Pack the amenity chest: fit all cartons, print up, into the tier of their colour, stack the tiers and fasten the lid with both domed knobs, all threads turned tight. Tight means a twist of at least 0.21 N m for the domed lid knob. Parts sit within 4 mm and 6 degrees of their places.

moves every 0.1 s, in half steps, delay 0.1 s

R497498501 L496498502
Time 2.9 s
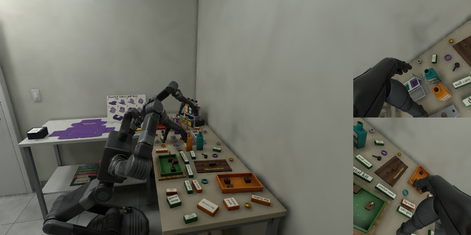C519 R498618494500600500598500520096t515488623i521606624m504606625r487607622l472604602e458621432 L520608586500600500402500480096t515512623i521394624m504394625r487393622l472396602e447603626

R496492502 L495492501
R493480500e511494504 L493480500e509498496
R490466501499500497500e515484506 L491464499499500497500e513492494
R490454501e510472506 L490452501e509480492
R492448502e508464509 L492446502501500498500e507472483
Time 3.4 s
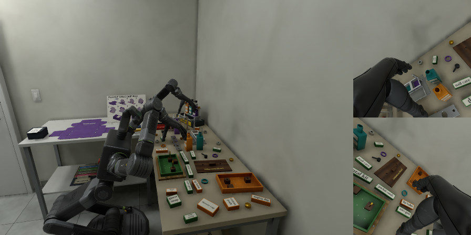C519 R497613493501600500598499520096t515488623i521606624m504606625r487607622l472604602e460619433 L519603586501600500402501480096t515512623i521394624m504394625r487393622l472396602e448602625

R495438501500500500500e506456513 L495438501e503464474
R497444501e502456508 L497444501e501462478
R499448502e497456505 L499450502e497462482
R499452502e494456503 L499454502e495460485
R498452503e492456502 L499454502e495460485
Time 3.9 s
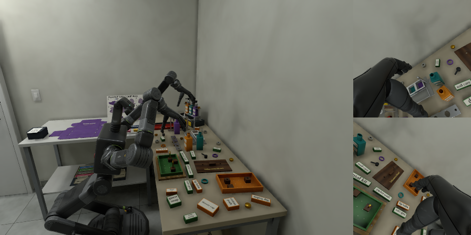C519 R496600493501600500598499520096t515488623i521606624m504606625r487607622l472604602e460608435 L518589586501600500402501480096t515512623i521394624m504394625r487393622l472396602e448593620

R498454503e493456500 L499454502e495460485
R499450502e494454503 L499450502e495458481
R501452503e494456503 L498452503e494460483
R501454503e494458503 L499456502e494462483
R501456503e495460504 L501458503e496464484
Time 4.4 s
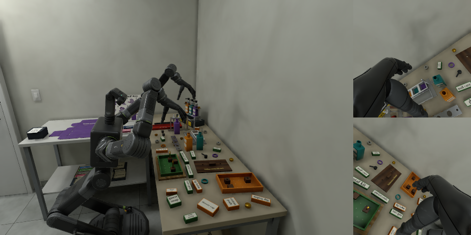C519 R497588493501600500598499520096t515488623i521606624m504606625r487607622l472604602e458597436 L518578586501600500402501480096t515512623i521394624m504394625r487393622l472396602e446582616

R499454502e495458504 L501456503e495460481
R499454502e495460504 L499456502e495462481
R499458502e497462505 L499460502e497464482
R501460503500500500500e498464503 L501462503e498466483
R501462503e498464503 L501464505499500502500e500468484
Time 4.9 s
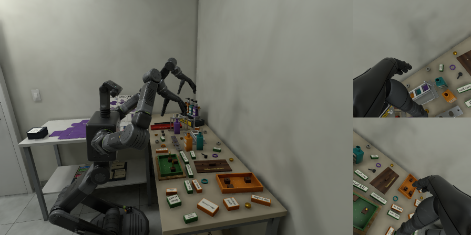C519 R497578493501600500598499520096t515488623i521606624m504606625r487607622l472604602e457587437 L519568586501600500402501480096t515512623i521394624m504394625r487393622l472396602e445573612

R500468504e498468499 L501470503e503472490
R500480504499500502500 L499480502e504484493
R501492503 L501494503e506500494
hold
hold
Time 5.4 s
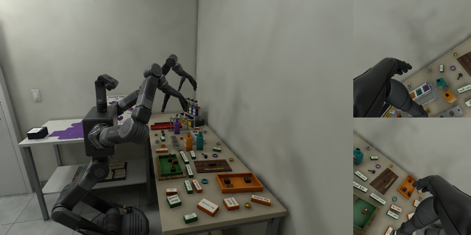C519 R498573494499600500598501520096t515488623i521606624m504606625r487607622l472604602e457580437 L520563586500600500402500480096t515512623i521394624m504394625r487393622l472396602e446568609

hold
hold
hold
hold
Li501500500r500511501l500502501
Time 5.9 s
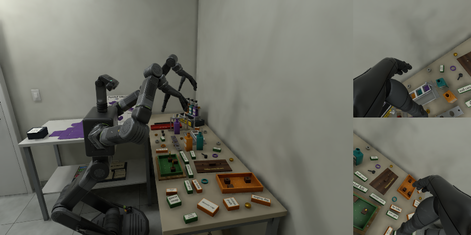C519 R498573494500600500598500520096t515488623i521606624m504606625r487607622l472604602e457580437 L520563586500600500402500480096t515512623i521394624m504394625r487393622l472396602e446568609

Li502500500m501500500r500542494l502524507
Li502500500m502500500r502563467l506554496
Lr503549448l507560468
Ll505537455
Ll501510466
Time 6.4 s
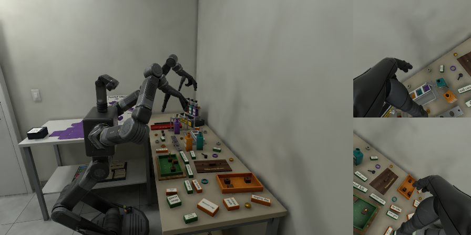C519 R498573494500600500598501520096t515488623i521606624m504606625r487607622l472604602e457580437 L520563586500600500402500480096t515512623i523394624m506394625r490460580l478459585e446568609

Ll500500486
Lr500500498l500498495
Lr500499496l500499497
Ri501500500r500489501l500498501
Ri502500500m501500500r500458494l502476507 Lr500500498
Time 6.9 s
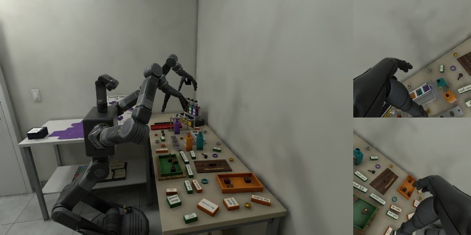C519 R498573494500600500598500520096t515488623i521606624m504606625r487606622l472604602e457580437 L520563586500600500402500480096t515512623i523394624m506394625r490460568l478461560e446568609

Ri502500500m502500500r502437467l506446496
Rm502500500r503451448l507440468
Rl505463455
Rl501490466
Rl500500486
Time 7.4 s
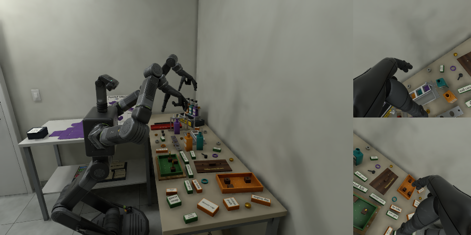C519 R498573494500600500598500520096t515488623i523606624m506606625r490540572l479537570e457580437 L520563586500600500402500480096t515512623i523394624m506394625r490460567l478461560e446568609

Rr500500498l500502495
R496498502r500501496l500501497
R496500507502498501500
R496506514503496502500r500500498
R494512522506492506500r500500499
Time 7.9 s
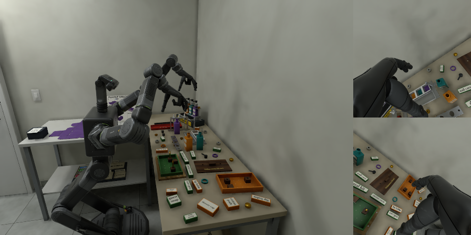C519 R498573494499600500598501520096t515488623i523606624m506606625r490540567l478539560e457580437 L520563586500600500402500480096t515512623i523394624m506394625r490460567l478461560e446568609

R492518530509490508500
R490524538514486513500e505514499
R485530545517484515500e503516495
R481532549519484518500e503516495
R474534557522482522500e506522497
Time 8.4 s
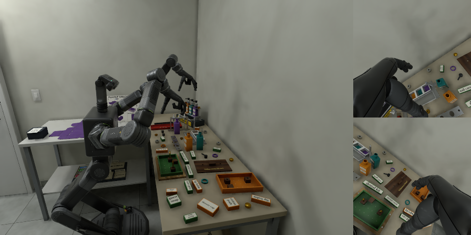C519 R496579503489599510595507531096t515488623i523606624m506606625r490540566l478539560e458583437 L520563586500600500402500480096t515512623i523394624m506394625r490460567l478461560e446568609

R468534562526482527500e508526498
R461536567532480533500e507532495
R453532570536482537500e507534495
R445526570538484543500e504530493
R439518569541484549500e504534493
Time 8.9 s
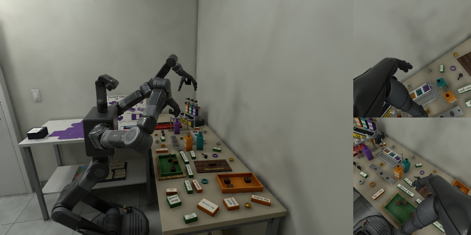C519 R486588520460587530584521549096t515488623i523606624m506606625r490540566l478539560e460590437 L520563586500600500402500480096t515512623i523394624m506394625r490460567l478461560e446568609

R436508567543488557500e504538493
R436498562543490565500e504542493
R441486558545494570500e501540491
R449474551545498577500e499544490
R462462541543504585500e497548489
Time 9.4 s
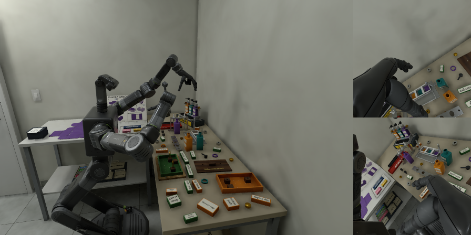C519 R469587536422539549563539568096t515488623i523606624m506606625r490540566l478539560e461599435 L520563586500600500402500480096t515512623i523394624m506394625r490460567l478461560e446568609

R479452532540506595500e496544491
R500444523536510602500e493540489
R522434513533514607500e489538487
R539422497529514614500e486530485
R551406481526510619500
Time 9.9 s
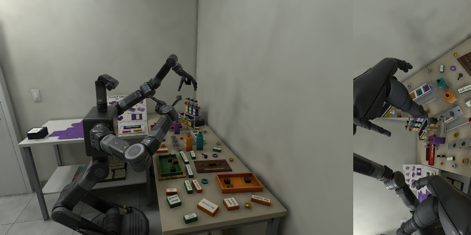C519 R469570542431454556527555579096t515488623i523606624m506606625r490540566l478539560e460609432 L520563586500600500402500480096t515512623i523394624m506394625r490460567l478461560e446568609

R556396463521504623500
R559394454522496626500
R568406451522490629500
R580434461524490630500
R597470476522494629500
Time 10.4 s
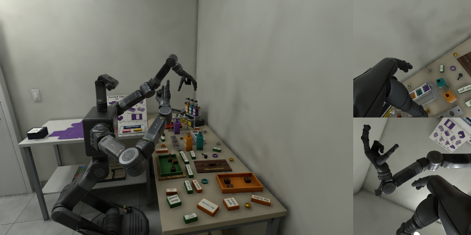C519 R489545532513411543470538588096t515488623i523606624m506606625r490540566l478539560e455611428 L520563586500600500402500480096t515512623i523394624m506394625r490460567l478461560e446568609

R608510493516498623500
R606546509511500613500
R594572518505502607500e518502517
R573590522501504602500e523508525
R550602525495502599500e520506521
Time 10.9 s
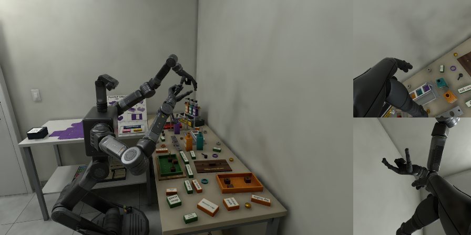C519 R517555531584460535457487589096t515488623i523606624m506606625r490540566l478539560e457611429 L520563586500600500402500480096t515512623i523394624m506394625r490460567l478461560e446568609

R529610526492500597500e521504524
R508612526490500593500e518502520
R487612522485498589500e517502522
R470608520483498585500e517504522
R454600515481496579500e516502521
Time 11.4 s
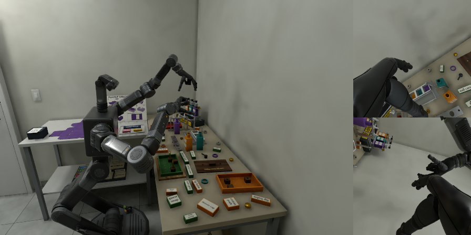C519 R521586537586536535477467591096t515488623i523606624m506606625r490540566l478539560e462613435 L520563586500600500402500480096t515512623i523394624m506394625r490460567l478461560e446568609

R444592509479496576500e516502521
R438580503477494568500e513504517
R432568497475494562500e514502520
R430558494476494558500e512502516
R432546490475494550500e512500516
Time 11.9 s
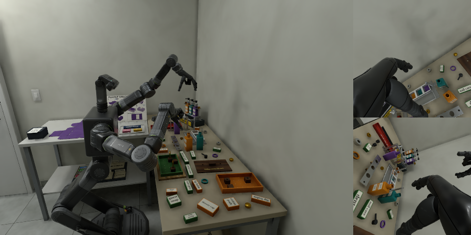C519 R505610537547584526491475597096t515488623i523606624m506606625r490540566l478539560e465614439 L520563586500600500402500480096t515512623i523394624m506394625r490460567l478461560e446568609

R435538488477494544500e510502515
R438530487477492540500e510502515
R445522484480494535500e507502511
R452516483481494528500e507502511
R460512486484494523500
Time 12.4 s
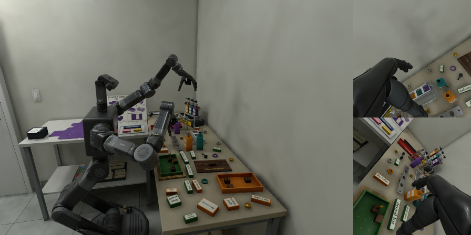C519 R489619533514599510492491599096t515488623i523606624m506606625r490540566l478539560e467614442 L520563586500600500402500480096t515512623i523394624m506394625r490460567l478461560e446568609

R467508490486494520500
R473506491489496515500
R481502493492498509500
R489500496495498504500
hold
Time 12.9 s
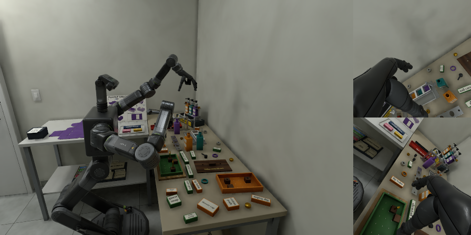C519 R482621529500600501489499599096t515488623i523606624m506606625r490540566l478539560e468614444 L520563586500600500402500480096t515512623i523394624m506394625r490460567l478461560e446568609

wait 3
R496496502
R495496504
R495496504
hold
hold
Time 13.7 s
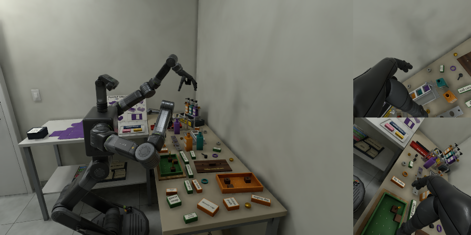C519 R482621529500600500488500599096t515488623i523606624m506606625r490540566l478539560e468614444 L520563586500600500402500480096t515512623i523394624m506394625r490460567l478461560e446568609

R493518524t500503501i500494501m500497500
R488540549t500509501i500488501m500491500
R484564572t500512501i500486501m500488500
R482574582t500512500i501488500m500488500
R480582590t500511500i501489500m500488500 L496498502
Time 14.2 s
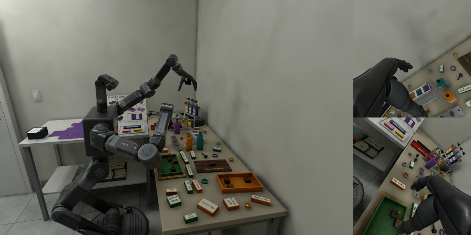C519 R480628537500600500488500599084t515497624i523593626m506598625r490540566l478539560e471617448 L520563586500600500402500480096t515512623i523394624m506394625r490460567l478461560e446568609

R478580589t500512500i500489500m500488500
R479580587t500514500i500489500m500488500
R479580587t500512500i500495500m500488500
R481580588t500509500i500495500m500495500
R482578587t500502500i500496500m500495500
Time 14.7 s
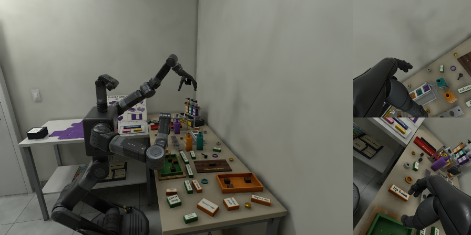C519 R476649559500600500488500599047t515516624i524577626m506578625r490540566l478539560e475627464 L520563586500600500402500480096t515512623i523394624m506394625r490460567l478461560e446568609

R484566574t500498500i500499500m500499500
R487550555t500506499i500496499m500495499r500500499l501500499
R492526530t500502500i500499500m500499500r499500500l501500500
Rt500505499i500496499m500497499r500500499l500500499
R498498499t500499500i500501500m500501500r500500501l500500501
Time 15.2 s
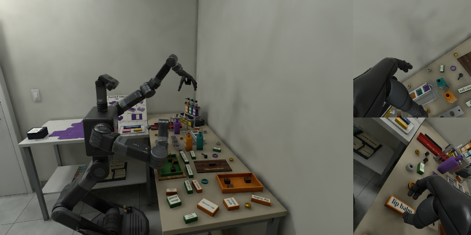C519 R472664575500600500488500599036t515522624i524572625m506573625r490540566l479539560e476635477 L520563586500600500402500480096t515512623i523394624m506394625r490460567l478461560e446568609

Rl501500500
Rl501500500
hold
Rr500500499
R499498497
hold
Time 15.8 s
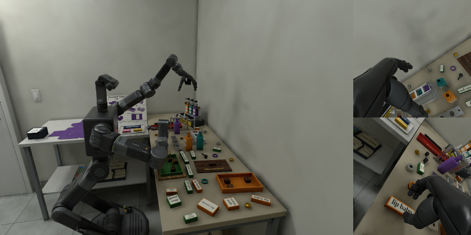C519 R472664575500600500488500599037t515521624i524573625m506573625r490540566l479539560e476635477 L520563586500600500402500480096t515512623i523394624m506394625r490460567l478461560e446568609

hold
hold
R499514502
R499532502500502500500
R498544499
R498542499
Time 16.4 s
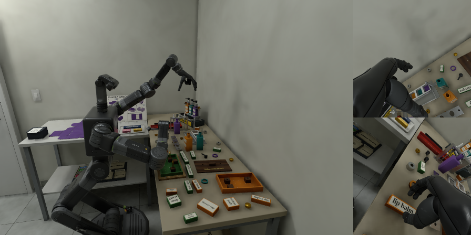C519 R473667575500600500488500599038t515521624i524573625m506573625r490540566l479539560e475637476 L520563586500600500402500480096t515512623i523394624m506394625r490460567l478461560e446568609

R500534500
R500526500
R498514499
hold
hold
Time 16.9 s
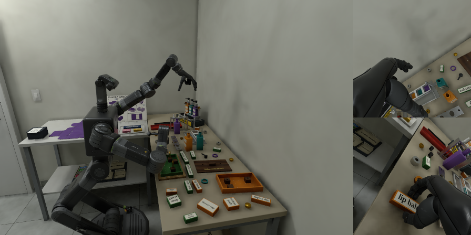C519 R473675575500600500489500599038t515521624i524573625m506573625r490540566l479539560e473641475 L520563586500600500402500480096t515512623i523394624m506394625r490460567l478461560e446568609

hold
Rt500502500i500498500m500498500 L505522512498488499500t500497501i500506501m500503500e502512520
Rt500504500i500496500m500496500 L513546526496476500500t500492501i500511501m500508500e503524539
R499498502i500496500 L519566539494468499500t500488501i501514501m500512500e505530551
Rt500504500i500496500m500496500 L521570543494466499500t500489500i501510500m500512500e502530548
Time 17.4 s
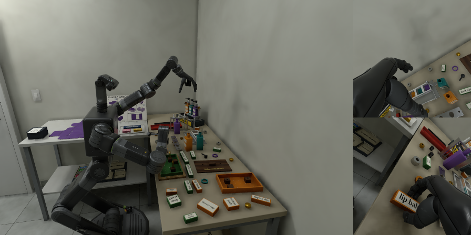C519 R473675575500600500489500599035t515522624i524572625m506572625r490540566l479539560e473641475 L521566587500600499403500475096t515511624i523399625m506396625r490460567l478461560e446570613

Ri500496500m500496500 L521574543495464497500i500504500m500505500e505536542
R497494501t500503500i500496500m500496500 L521572540495464497500t500494500i500502500m500505500e509540533
R498468499t500498500i500496500m500496500 L521572540495464497500t500495500i500502500m500502500r500500499l501500499
R498438499t500501500i499500500m501500500 L521572540495464497500t500491501i500504500m500504500r500500497l501500498
R498408496500502500500t500507498i499499499m500499499r500500499l500500499e520448505 L521572540495464497500t500499500i500499500m501500500r500500499l501500500
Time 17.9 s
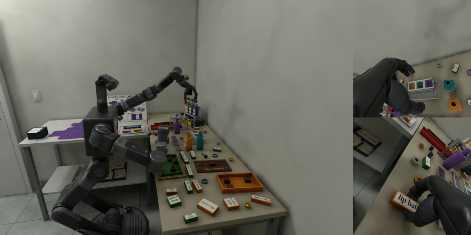C519 R473674575500600500489500599027t515525624i524566625m506566625r490540566l479539560e474640476 L527586599504600494417500445070t515495624i524411626m506410625r490460566l479461560e448580623

R497396489500506500500t501513498i499498499m500498499r500500497l500500497 L521574540496464495500t500502500i500499500m500501500r500500501l500500501
R500412456500518500500t501511498i500495499m500496499 L521572540498466496500m500501500l500500501
R502442420500528500500i500494499m500495498r500500497l501500497 L521572540498464496500
R502470393500534500500t501509498i500493499m500493498r500500497 L522572538496464495500
R501488383500536500500l501501498 L521572535497464494500e508532502
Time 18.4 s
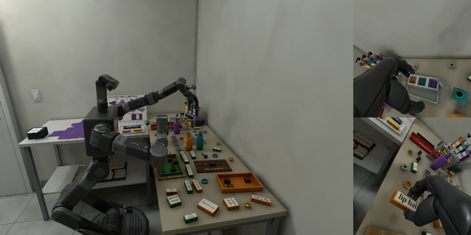C519 R473653568500600500500500600024t515528624i524567625m507567625r490540563l479539556e476629469 L533605609509599493438500422068t515494624i524412626m506412625r490460566l479461560e450590627

R502498381500536500500m499494498r500500497l500500498 L520572537499464495500
R502500381499536502500 L521572540499464495500
R504500382499536502500t501511497r500501497l500500498 L521574540499464495500
R504498382497536501500 L521572540499464495500
R503498384498536499500 L518564536499468495500
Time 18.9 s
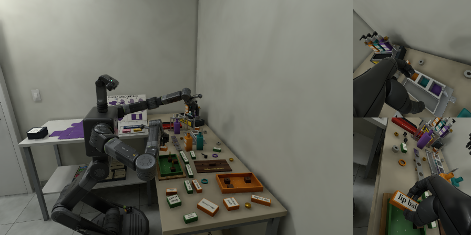C519 R474652538500600501531499595024t515527624i524566626m506566625r490540559l479539553e464628440 L539623619515599494465500406068t515495624i524412626m506412625r490460566l479461560e452599626

R500498384500536500500r499501499l500501499e398462397 L515552530499474495500
R501498383500536500500 L507530520499484497500
R502498381499536502500
R501500383497536501500r500501499l500501499
R502498385498536499500
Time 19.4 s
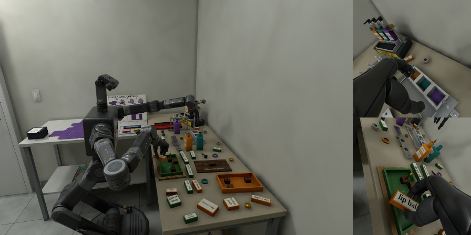C519 R476652508500600501559499581024t515527624i524566626m506566625r490541557l478541552e437618415 L543635625519598496483500401068t515495624i524412626m506412625r490460566l479461560e454604622

R503498384498536499500
R503498384499536502500
R504498382499536502500e384434488
R504496382500536500500e391446497
R502496385498536499500
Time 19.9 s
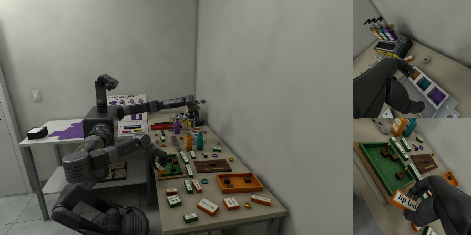C519 R477652479500600500581500559024t515527624i524566626m506566625r490542556l478542551e406601405 L543635625519598496483500402068t515495624i524412626m506412625r490460566l479461560e454604622

R503496384498538499500 L499498502
R503500384498536499500
R504498382500536500500
R503498384500536500500
R502498385500536500500e459488511
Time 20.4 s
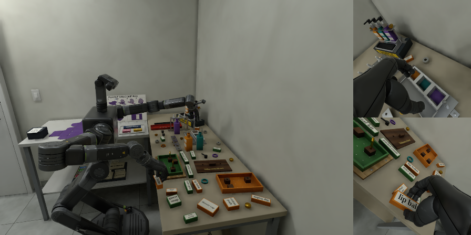C519 R478652449500600500595500531024t515527624i524566626m506566625r490542556l478542551e386591408 L543635625519598496483500402068t515495624i524412626m506412625r490460566l479461560e454604621

R502504385498536499500e472494509
R502508385497536501500
R503512384497536501500
R504514386500536500500
R504516386500536500500
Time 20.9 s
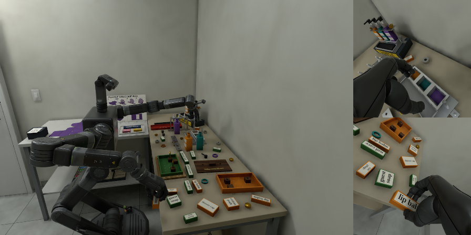C519 R479654420500600500600500500024t515527624i524566626m506566625r490542556l478542551e379589410 L543635625519598497483500402068t515495624i524412626m506412625r490460566l479461560e454604621

R504516386498536499500
R502516385498536499500
R502516385498536499500
R504516386498536499500e527518490
R503516391497536501500
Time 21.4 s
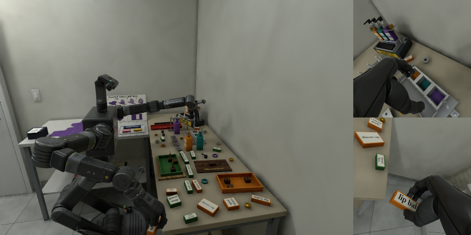C519 R480658394500600500596500472024t515527624i524566626m506566625r490542556l478542551e383589409 L543635625519598497483500402068t515495624i524412626m506412625r490460566l479461560e454604621

R503512407497530501500
R501508431498522499500
R501504463500512500500
hold
hold
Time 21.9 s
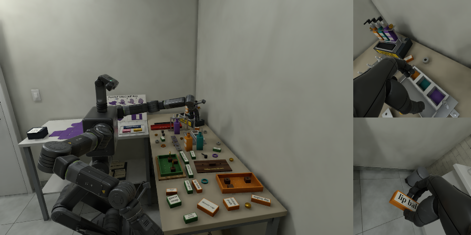C519 R481662370500600500586500449024t515527624i524566626m506566625r490542556l478542551e389593407 L543635625519598497483500402068t515495624i524412626m506412625r490460566l479461560e454604621

R498496503498500499500
hold
hold
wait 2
R500496504 L496496502
hold
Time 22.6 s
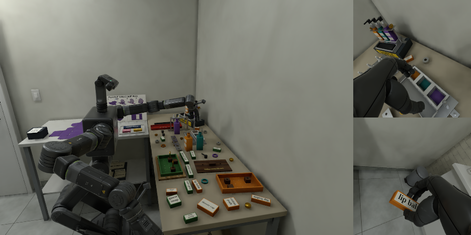C519 R481662370500600500586500448024t515527624i524566626m506566625r490542556l478542551e389593407 L543635625519598497483500402068t515495624i524412626m506412625r490460566l479461560e454604621

Rt500510498i499494498m500496499r500501499
hold
hold
B502500503
B507501512
